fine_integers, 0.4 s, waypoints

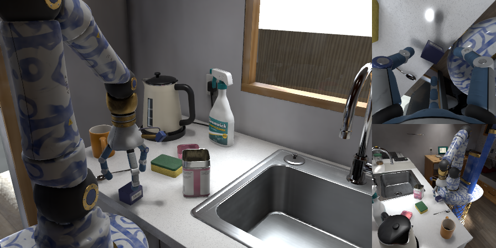R 282 113 985, 0 0 -100, -99 -14 0, 88, tips 0 -52 147, 45 26 147, -45 26 146. Camera -171 -519 1438, 68 63 -38, 68 -74 -2
28153,11338,98542,23700,-20599,-54,8783,0,-5221,14659,4480,2586,14664,-4493,2579,14645

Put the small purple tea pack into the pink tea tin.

28445,11397,97343,23691,-20620,-52,6895,0,-4121,14659,3480,1986,14664,-3493,1979,14645
